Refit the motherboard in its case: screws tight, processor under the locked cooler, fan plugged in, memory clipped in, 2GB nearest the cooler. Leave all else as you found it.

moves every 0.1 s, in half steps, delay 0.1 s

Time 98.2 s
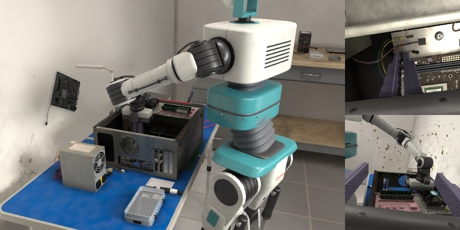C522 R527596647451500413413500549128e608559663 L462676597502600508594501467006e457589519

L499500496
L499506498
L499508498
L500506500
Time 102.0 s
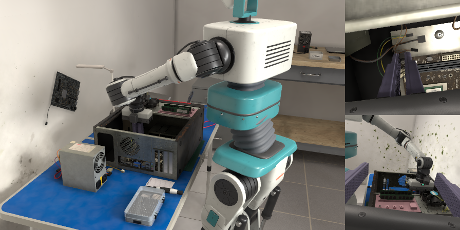C522 R527596647451500413413500549128e608559663 L462677596502600508594501467009e456589518

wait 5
L500468500
L500434500
L500404500500494500500
L504390501499484498500
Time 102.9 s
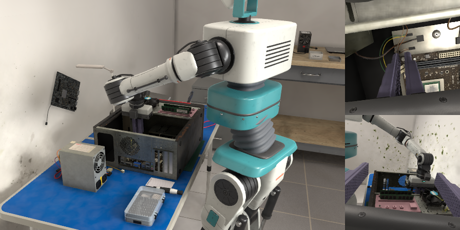C522 R527596647451500413413500549128e608559663 L462670596502600508594501467009e455586517

L516388499498468499500
L534394500496454499500
L544396501496444499500
L555400502496438499500
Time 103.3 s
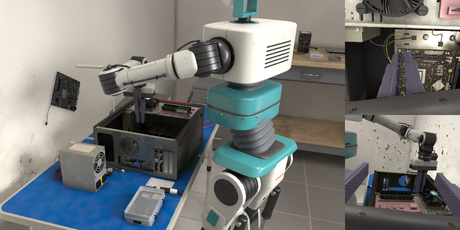C522 R527596647451500413413500549128e608559663 L465646596500600508599500489009e451577517

L572418511496434499500
L589442525495434497500
L599472537495440497500
L606492545497444497500
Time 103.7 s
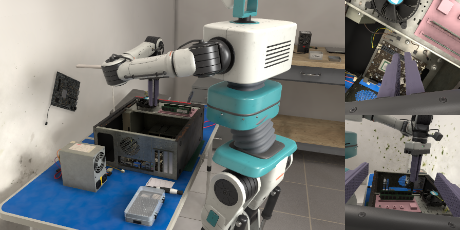C522 R527596647451500413413500549128e608559663 L481628599498600505593500537009e453572527

L610500546498444499500e551490585
L610500546498444499500e556486581
L608502547499444496500
L601506545499446496500
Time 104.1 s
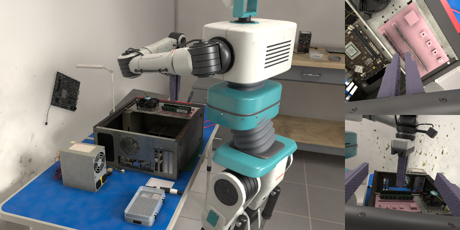C522 R527596647451500413413500549128e608559663 L505627609498600502569500572009e465571546

L575524534499454498500
L546544520499464498500
L519548509501474498500
L505540503502484499500
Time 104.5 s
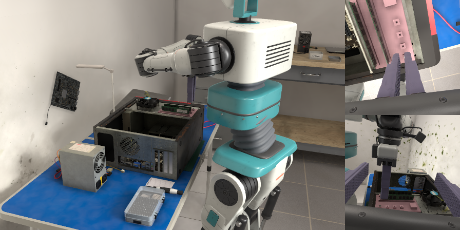C522 R527596647451500413413500549128e608559663 L522632616499600499540501592009e477574557

L500522500502492499500
hold
hold
L500500500
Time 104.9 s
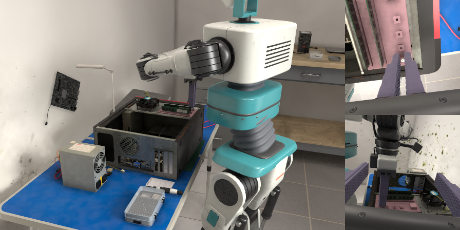C522 R527596647451500413413500549128e608559663 L522637616500600500532500595009e478577556

L500502500
L500506500
L499510498498502499500
L499510498
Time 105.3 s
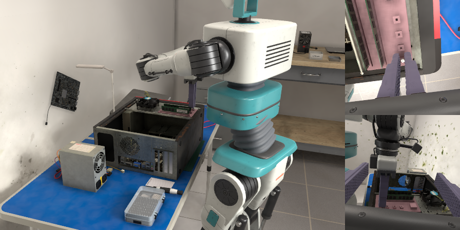C522 R527596647451500413413500549128e608559663 L522638616500600500533500594009e478577556

L500508500500500500500
L500506500
L500504500
hold
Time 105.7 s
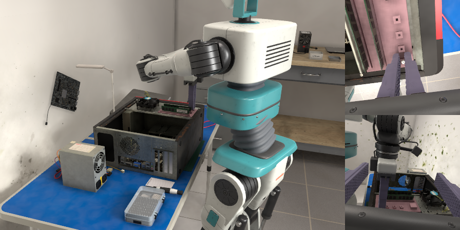C522 R527596647451500413413500549128e608559663 L522640616500600500533500594009e478578556

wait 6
L500502500
hold
hold
hold
L500502500500500500497
hold
hold
hold
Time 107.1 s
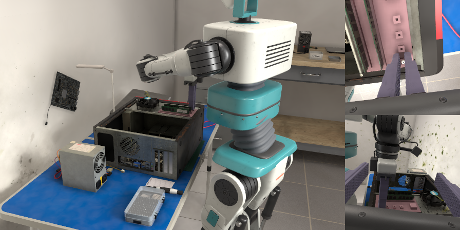C522 R527596647451500413413500549128e608559663 L522640616500600500533500594009e478578556

hold
hold
L498502501500500500497
hold
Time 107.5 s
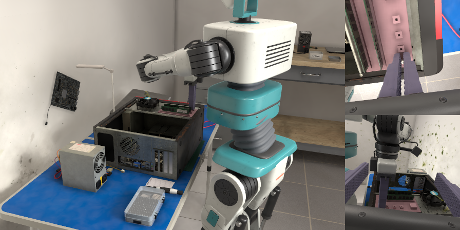C522 R527596647451500413413500549128e608559663 L522640616500600500533500594006e478578556

hold
L500502500500500500504
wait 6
L500498500
L500494500
L500484500
L500474500
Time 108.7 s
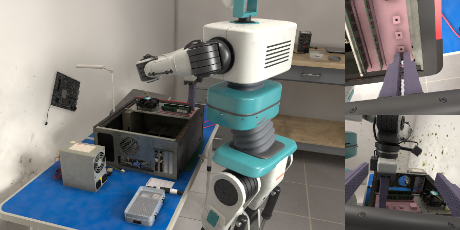C522 R527596647451500413413500549128e608559663 L522639616500600500533500594006e478578556

L495456497
L483440491498502501500
L451446471498516499500e455456476
L424466448495532497500e432462449
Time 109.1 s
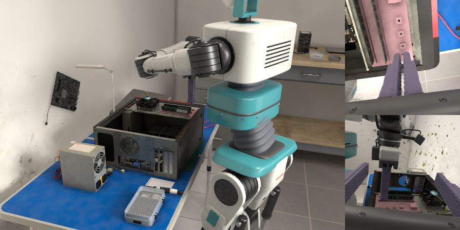C522 R527596647451500413413500549128e608559663 L521630615500600500534500594006e476574556

L404486437493538498500
L396498433493538498500
L396500431494538500500
L396500431494538500500
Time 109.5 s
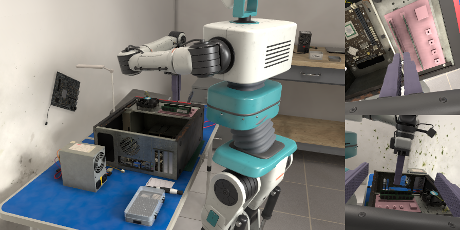C522 R527596647451500413413500549128e608559663 L501626603501600497557502582006e461568542

L394500434494538500500
L394500434493538498500
L396500431493538498500
L396500431494540500500
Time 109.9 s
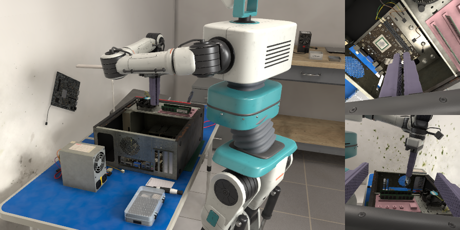C522 R527596647451500413413500549128e608559663 L478626588500600492578504562006e451567523

L399508435494542500500
L404524439494540500500
L433564451496532501500
L465600467496524501500
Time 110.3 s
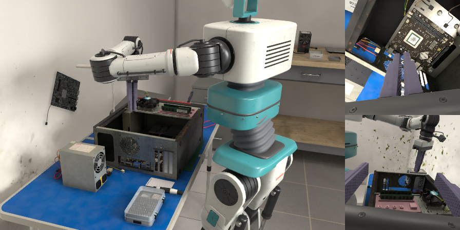C522 R527596647451500413413500549128e608559663 L455628573498599488593506535006e446565507

L485618477496522501500
L492622481499518502500
L495618485501510502500
L496608487
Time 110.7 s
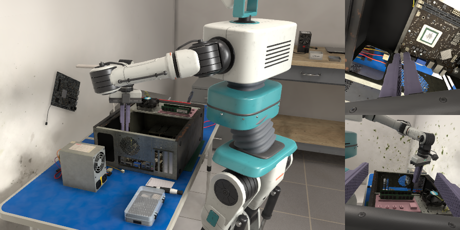C522 R527596647451500413413500549128e608559663 L450652567496599486598507519006e448574502

L498586492
L499562498
L500532500
hold
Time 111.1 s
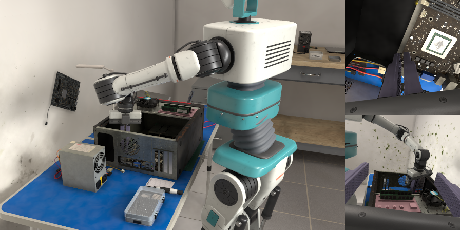C522 R527596647451500413413500549128e608559663 L449672565496599486598507518006e450582503

L500500500
hold
hold
L502504499
L502510499500502500500
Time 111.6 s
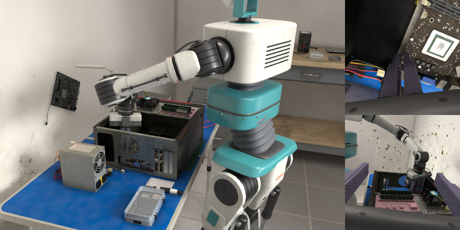C522 R527596647451500413413500549128e608559663 L450673565495599487598507518006e451583503

L502514499
L502514499
L502512499
L500510500
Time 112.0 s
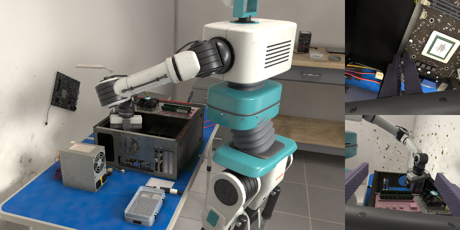C522 R527596647451500413413500549128e608559663 L450676565495599486598507517006e451584503

L501508502
L501506502
hold
hold
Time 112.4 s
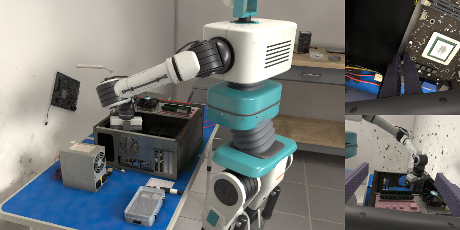C522 R527596647451500413413500549128e608559663 L450677565495599486598507517006e452585504

hold
hold
hold
hold
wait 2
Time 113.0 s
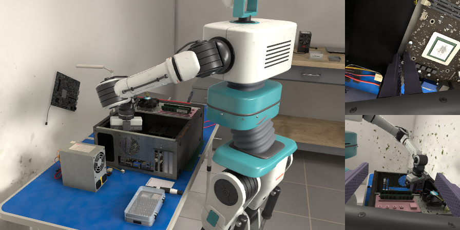C522 R527596647451500413413500549128e608559663 L450677565495599486598507517006e452585504

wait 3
L500500500500500500510
L500500500500500500504
hold
hold
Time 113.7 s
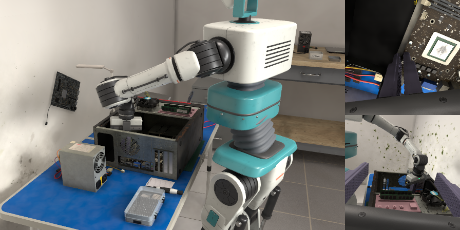C522 R527596647451500413413500549128e608559663 L450677565495599486598507517006e452585504

hold
hold
hold
hold
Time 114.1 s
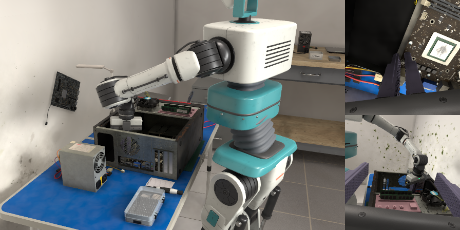C522 R527596647451500413413500549128e608559663 L450677565495599486598507517009e452585504

L500468500
L502434501502500499500
L513406509511500497500
L521394513519500492500
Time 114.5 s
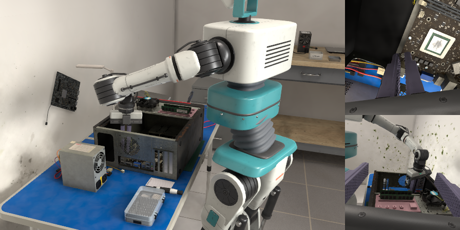C522 R527596647451500413413500549128e608559663 L451668566496599488598506517009e450582502

L521386515517500493500
L517382516511500495500
L512382513505500496500
L507388504501504498500
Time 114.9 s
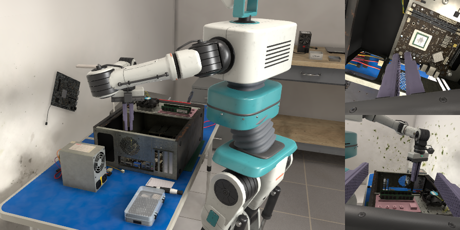C522 R527596647451500413413500549128e608559663 L455642569499600500598501518009e447573494

L506414492503528497500
L505444482505552496500
L505462474507564496500
L504468472507566496500
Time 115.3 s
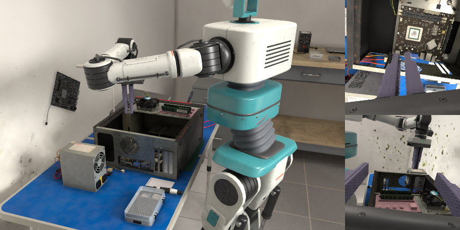C522 R527596647451500413413500549128e608559663 L456625566502600504600499491009e446566491

L505474469508568498500
L507478467508568498500
L508484464507568496500
L509492462506568494500
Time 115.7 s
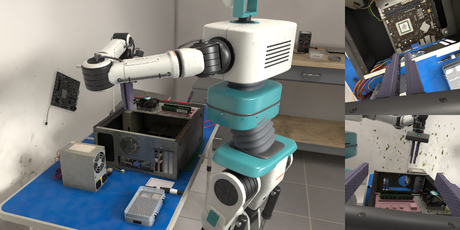C522 R527596647451500413413500549128e608559663 L457619559506599508582499443009e447563481

L513500461506568492500
L517506459504568493500
L521516458502568491500
L522522456502568491500
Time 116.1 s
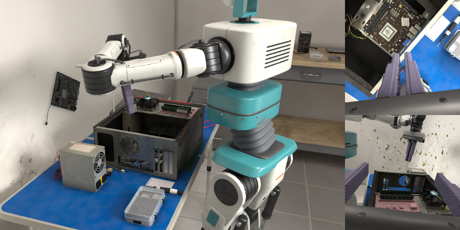C522 R527596647451500413413500549128e608559663 L460620550516599506543499409009e450563472

L523528453502568491500
L525530453502568491500
L531538451502562491500
L541550448500552494500
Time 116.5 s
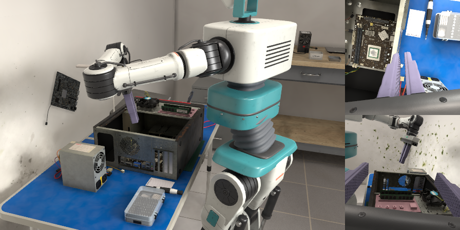C522 R527596647451500413413500549128e608559663 L466626540523597498492500400009e452564467

L553566448499530496500
L565576451499510498500
L571580451
L571582451
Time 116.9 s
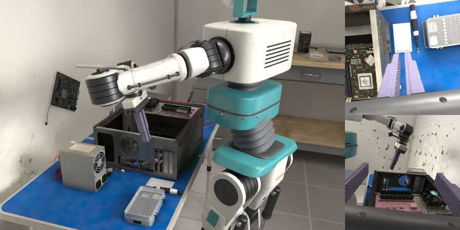C522 R527596647451500413413500549128e608559663 L478642529525597493473500404009e455567460

L571582451e516506476
L570580454
L566576457
L564572457
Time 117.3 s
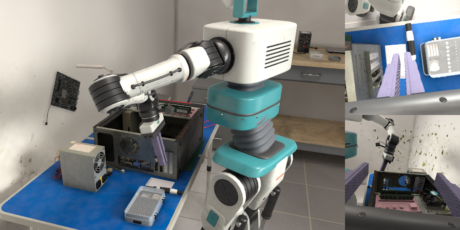C522 R527596647451500413413500549128e608559663 L494660518525597493473500404009e459569455

L550558466
L537540476
L519520486
L505506494
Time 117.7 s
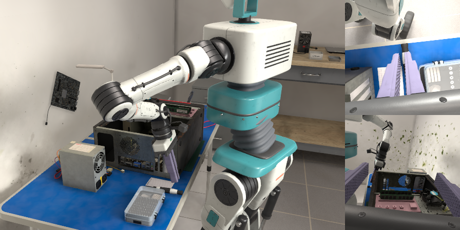C522 R527596647451500413413500549128e608559663 L504671512525597493474500404009e461574454

hold
hold
hold
L500500500500500500521
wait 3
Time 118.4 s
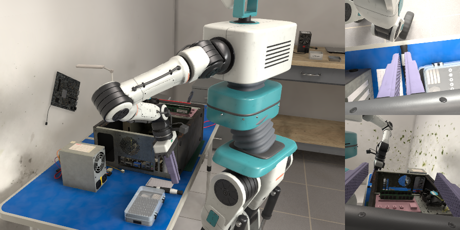C522 R527596647451500413413500549128e608559663 L504671511525597493474500404011e461574454

hold
hold
L500502500
L505520496
L510538491
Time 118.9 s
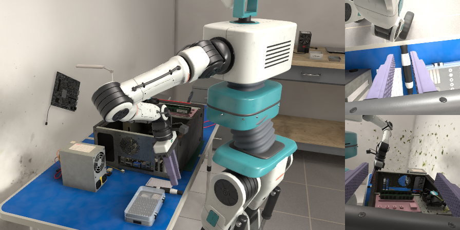C522 R527596647451500413413500549128e608559663 L504672511525597493474500404030e461574454

L508542491
L505538496
L501530498
L502522499
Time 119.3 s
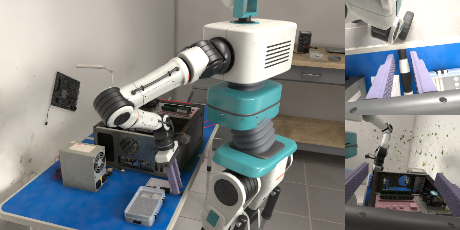C522 R527596647451500413413500549128e608559663 L506681510525597493474500404030e461578455

L500512500
L500504500
hold
hold
L500500500500500500470
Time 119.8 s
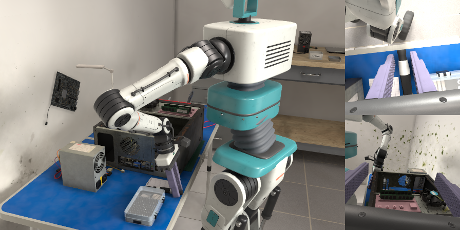C522 R527596647451500413413500549128e608559663 L506683510525597493474500404030e461580456

hold
hold
hold
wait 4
R500500500500500500460 L497468503
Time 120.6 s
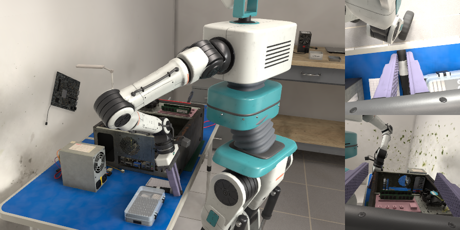C522 R527596647451500413413500549128e608559663 L506683510525597493474500404016e461580456

R500500500500500500460 L489434512
R500500500500500500460 L468416524
L448412537
R500500500500500500460 L437412546
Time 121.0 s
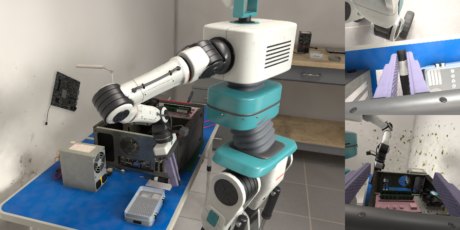C522 R527596647451500413413500549109e608559663 L503671513525597493474500404016e461574454

R500500500500500500460 L431414548
R500500500500500500469 L427416549
L425416550
L427416549e480484529
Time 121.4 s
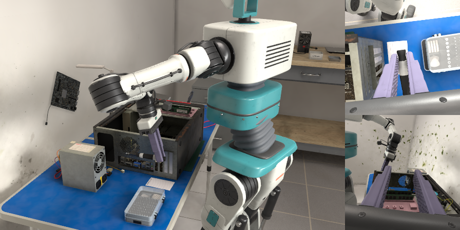C522 R527596647451500413413500549042e608559663 L488652523525597493474500404016e458568456

L428416551500498500500e477484536
L434420558501494502500e475488543
L443426561499488502500
L465444565497466505500
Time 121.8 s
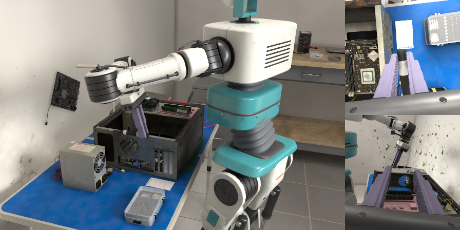C522 R526596647451500413413500549042e608559663 L473634534525597494476500403016e453565463

L488464571497442505500
L503476572498432507500
L506482574498430507500
L508482575500430506500
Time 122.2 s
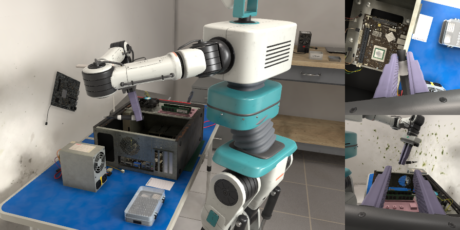C522 R526596647451500413413500549042e608559663 L468624549523597500513497401016e449565474

R498500499499500496500 L508480575500432506500
R490504488487500479500 L507480573498432507500e489492560
R478510477477500459500e496506499 L506482574498430507500e491486566
R472512471472500448500 L505482572498430507500e494490571
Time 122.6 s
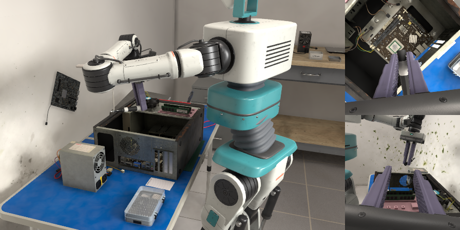C522 R526596646451500413413508548042e608559663 L470620566515598509561497421016e446565487

R474512470471500446500 L509482570497430505500
R474510470472500448500 L511484570497430503500
R472510471472502448500e490506501 L512488567497430503500
R472512471472502448500e490508501 L516490566494432502500
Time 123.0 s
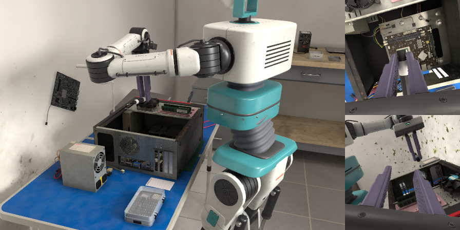C522 R520599640452500412425551542042e605559663 L472617581506599511593499463016e446563503

R475512472470500449500e481500499 L520490565494432500500
R473510473470500449500e485504498 L520490565495430497500
R473510473472500448500e487502498 L520492565495430497500
R474512470471500446500 L522494564495432497500
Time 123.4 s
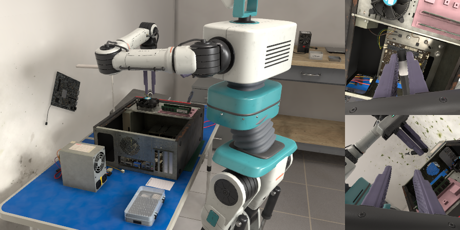C522 R513601634451500413452584526042e602561663 L476614596501600508599498515016e449561521

R474512470471500446500 L522492564496432499500
R475512472472500448500e485508498 L522492564494430500500
R473510473472502448500 L522492564494432500500
R475512472472502448500 L520492559496438499500
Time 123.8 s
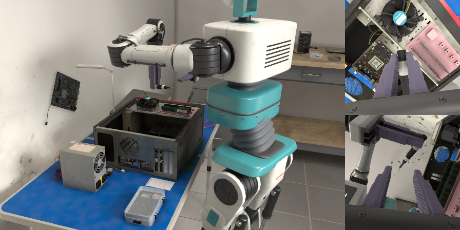C522 R508604627452500412490599505042e598561662 L481613610500600503578498563016e457559538

R475510474475500453500e487510498 L516492547498448499500
R485506484485500471500e491508498 L510496526500470500500
Re496500499
hold
